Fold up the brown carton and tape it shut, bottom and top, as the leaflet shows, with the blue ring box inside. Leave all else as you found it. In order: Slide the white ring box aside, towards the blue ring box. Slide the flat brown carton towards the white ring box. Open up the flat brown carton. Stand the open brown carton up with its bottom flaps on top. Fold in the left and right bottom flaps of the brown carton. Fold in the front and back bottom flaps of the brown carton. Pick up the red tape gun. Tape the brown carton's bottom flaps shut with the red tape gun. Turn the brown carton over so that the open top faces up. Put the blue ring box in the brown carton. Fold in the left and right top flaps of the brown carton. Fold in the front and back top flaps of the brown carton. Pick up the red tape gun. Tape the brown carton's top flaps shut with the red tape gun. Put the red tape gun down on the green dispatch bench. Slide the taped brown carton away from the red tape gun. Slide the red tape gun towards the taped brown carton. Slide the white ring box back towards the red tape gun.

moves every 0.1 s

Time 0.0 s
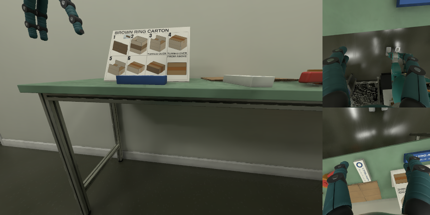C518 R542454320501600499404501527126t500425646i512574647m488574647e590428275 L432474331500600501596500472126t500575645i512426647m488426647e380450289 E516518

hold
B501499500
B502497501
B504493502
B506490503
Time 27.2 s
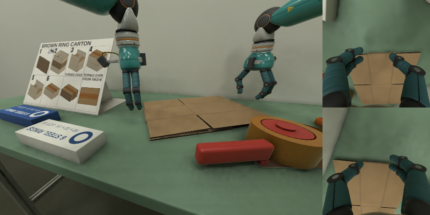C522 R592530356506600501536499407060t500461646i512538647m488538647e610457285 L480528330505600501490500599060t500539646i512462647m488461646e421458283 E492522

R507523497499503507500 L498524507500503500500
R503518499500501503500 L500517503
R500516500 L500514500
R500515500 L499514499
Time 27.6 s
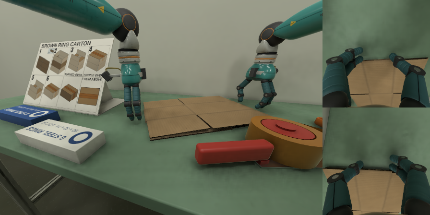C522 R593539355500600500533500406060t500461646i512538647m488538647e612462285 L480537332505600500492500600060t500539646i512462647m488461646e422464284 E492522

R500510500 L500509500
hold
hold
R495501502m500501500 L504501504
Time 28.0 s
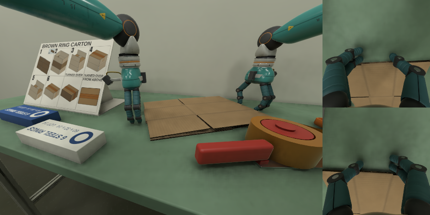C522 R593540355500600500533500406059t500461646i512538646m488537646e611463285 L480539332505600500492500600060t500539646i512462646m488461646e422465284 E492522

R491499504 L507500507
R488499503 L510499507
R489498500 L510500505
R493493499i500499500 L507500502
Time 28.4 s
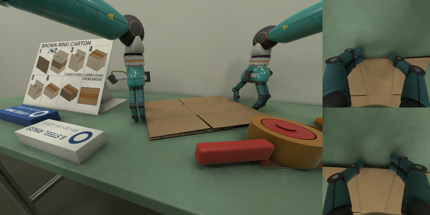C522 R590540356500600500533500406060t500461646i512539647m488538646e610462286 L483538334505600500492501600060t500539646i512461646m488461646e426465285 E492522

R496486499
R495480500t500499500m500499500 L503500500501500498500
R493475499 L503500500501500497500
R487467498m500498500 L502500500501500494500m500501501
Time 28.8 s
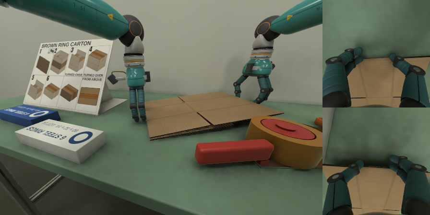C522 R589532355501600501533500406060t500462645i512538647m488539646e611459285 L483538335506600500492500600060t500539646i512462646m488461646e425465285 E492522

R481461497 L502499500501500491500t500501500
R471458495499500502500e493480502 L503499500501500487500i500501501
R461459493498500503500 L504499500502500483500m500502500
R453464491498500505500t500498500m500497500 L505498500503499481500m500503499
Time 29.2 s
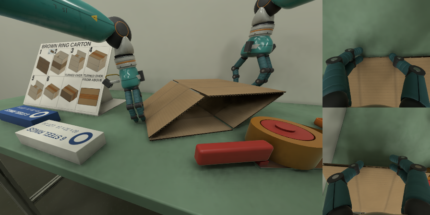C522 R580515354500600500533500406060t500462645i512538647m488539646e609451285 L482538334522598501493500600060t500539645i512462647m488461647e417469282 E492522

R451472490497500508500 L503499500502499480500
R446483490495500512500 L504500500502499480500
R444494490494500515500m500498502 L503500500502498480500t500501500
R448497490495501516500 L498501501502498481500t500501500m500502500
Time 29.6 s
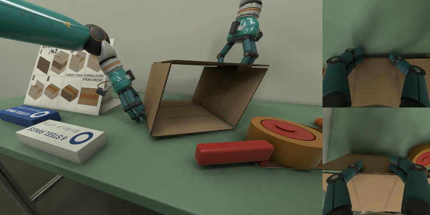C522 R558506349484599494533500406060t500460645i512538647m488537646e604450288 L482537334548588504491500600060t500539645i512463647m488462647e405476276 E492522

R448502489495501517500 L497501500502498481500
R449508490494501517500t500501500m500500501e492510507 L496501499502498484500i500499500m500502500
R457510492495501517500 L497501499503498487500t500499500
R492506498504500514500m500501500 L499498499508499495500
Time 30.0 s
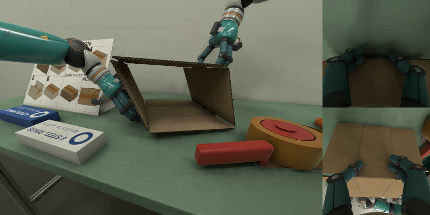C522 R536508345460591487532500405060t500460645i512538647m488537647e602454290 L481537334567574508489500599060t500540645i512463647m488463647e397484270 E492522

R530500504512500510500 L502496499513500503500
R548496507516500509500 L503494498515500507500m500499500
R548497508517500509500 L503494498516500507500
R540500507516499508500 L501493499516500506500
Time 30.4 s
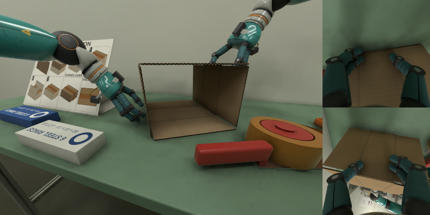C522 R552507348447585505531525408060t500461645i512538647m488537647e617456278 L482535334561575524490477597060t500539645i512461647m488463647e393480268 E492522

R532503505516499507500 L500491499516500505500m500499500
R521507503516498508500 L501489499516500504500
R514510501515498509500 L501488498517500504500
R510512501515498509500 L501488498517500504500e493495494
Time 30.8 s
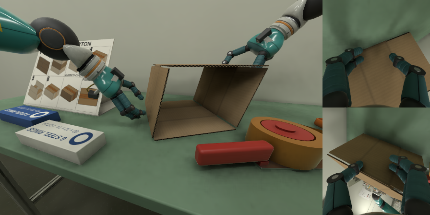C522 R562510349437574523529549418060t500461645i512538647m488538647e627458267 L482530334556571542492453588060t500539645i512461647m488463647e389475266 E492522

R510512501516498508500 L501488499517500503500e493501494
R509513501516498507500 L502488499517500503500e494509494
R508513501516498506500 L501490499517500504500e495515493
R504510500516498505500 L501491500518500504500e496518493
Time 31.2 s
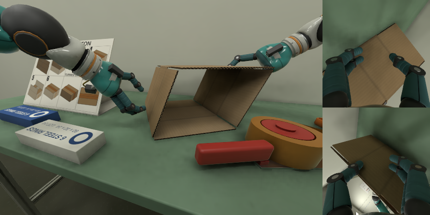C522 R565515350428559536524571433060t500461645i512538647m488538647e631462260 L482525333553561560495432573060t500539645i512461647m488463647e387478263 E492522

R500511499516499504500 L502493500518500503500e498521493
R498512498516500503500 L502495499517500503500e499525492
R498510499516500503500 L503494499518500504500e500532490
R499511499514500503500 L504496499516501503500e504548485
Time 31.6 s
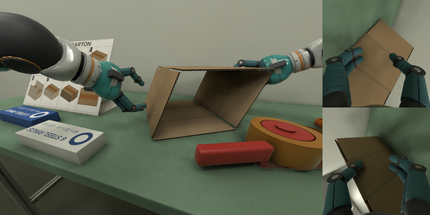C522 R565519350425544548520586453060t500461645i512538647m488538647e634468256 L483522333550545574500415553060t500539645i512461647m488463647e386489259 E492522

R499510499512500502500 L506496499514501502500e512570476
R496507498510500502500 L502497500511500502500e521577469
R487504496 L498500501506499501500e518552477
R478502495 L500501501
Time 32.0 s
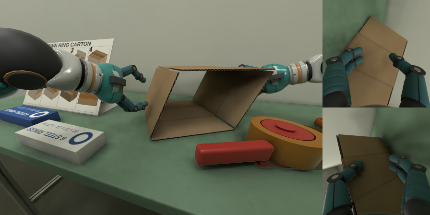C522 R562521349424535554517592465060t500461645i512538647m488538647e635475253 L484520334549535580503408539060t500539645i512461647m488463647e392515249 E492522

R474501495 L503501501501499500500
R477501495 L504501501
R486501497 Lm500497501
Lm500496501
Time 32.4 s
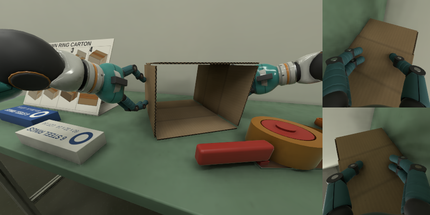C522 R554522347424535555517592465060t500460645i512538647m488537647e634475255 L484520334548535581503408538059t500539645i512461647m488465646e394516249 E492522

R497500499500499500500m500501500 Lm500495501
hold
R497497499498499500500 L504498500498501499500m500494501
R494487498493499499500t500501500m500501500 L506488501493500498500m500493501
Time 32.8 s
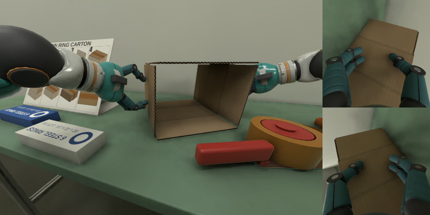C522 R554521347424537554518591463060t500461645i512538647m488538647e634474256 L484519334548537580503409541060t500539645i512461647m488462646e393515250 E492522

R490477498488499498500m500501500 L508478501488500496500m500494501
R490473496485499498500 L508474499485501495500m500498501
R490475494483499498500 L508474498484501495500t500503500m500502501
R490478493482499498500 L507475497483501494500t500504501m500504501
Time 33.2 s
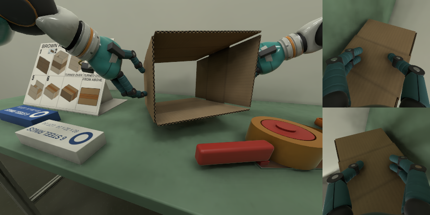C522 R553510347427551545522580445060t500462645i512538647m488539646e632458259 L484509334549552570499420560060t500536645i512461647m488455647e393505258 E492522

R489480493482499498500m500499501 L506476496483501494500t500505501m500506501
R488482493482499498500t500499501m500498501 L506478496483501494500t500506501m500508501
R487484492482499498500 L505480496483500494500m500509501
R487486492482499498500 L505483495483500494500t500506501m500509500
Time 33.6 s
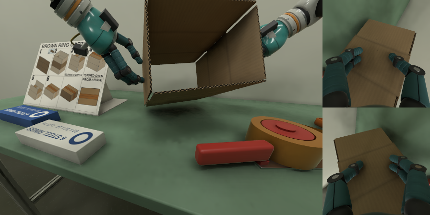C522 R552503344430564530525562426060t500461646i512538647m488538646e629452261 L483502331552566554496438579062t500538645i512461647m488457647e393495263 E492522

R487488491482499498500 L505485495483500494500m500510500
R487490490482499497500m500499501e488492517 L505487495483500493500m500510500
R486492490482499497500 L505489494483499493500t500504500m500511500
R486494491482499498500 L505491495484499494500
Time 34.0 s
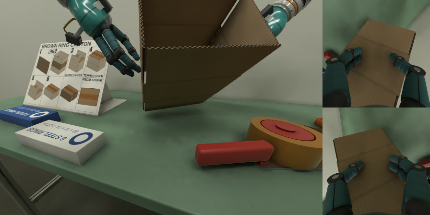C522 R551499341434574513528540413060t500460646i512538647m488538646e625450267 L481498328556574536493461592063t500541646i512461647m488459647e395489266 E492522

R486497491482499498500t500501500 L505494495483499494500m500511500
R486499491482499498500 L505496495483499494500m500511500
R486500491482499498500 L505498496483499494500t500501500
R486502491482499498500m500500501 L506500496483499494500m500511499
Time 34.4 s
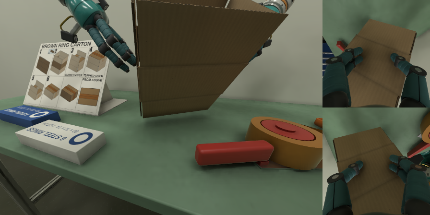C522 R549498338437578493529514405060t500460646i512538647m488538646e620450274 L479497325561578516492486599064t500542646i512461647m488461647e397487269 E492522

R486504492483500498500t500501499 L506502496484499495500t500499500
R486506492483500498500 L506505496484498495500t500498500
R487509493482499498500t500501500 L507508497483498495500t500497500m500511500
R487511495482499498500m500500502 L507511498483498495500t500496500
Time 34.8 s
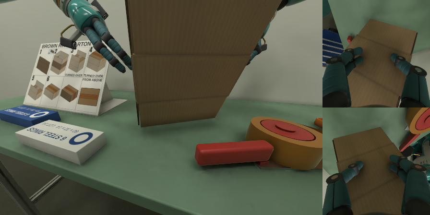C522 R548502336441576473529488405060t500461645i512538647m488538646e613452282 L478500323565576496492511599063t500542646i512461647m488462646e399488270 E492522

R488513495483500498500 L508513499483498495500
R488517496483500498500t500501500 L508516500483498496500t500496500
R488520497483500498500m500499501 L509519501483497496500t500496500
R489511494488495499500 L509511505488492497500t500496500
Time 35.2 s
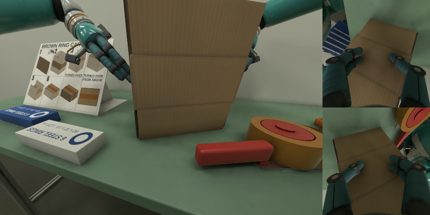C522 R548509334445570454529464411059t500462645i512538647m488539647e604457290 L477508322569570479493536593061t500540646i512461647m488462646e403491272 E492522

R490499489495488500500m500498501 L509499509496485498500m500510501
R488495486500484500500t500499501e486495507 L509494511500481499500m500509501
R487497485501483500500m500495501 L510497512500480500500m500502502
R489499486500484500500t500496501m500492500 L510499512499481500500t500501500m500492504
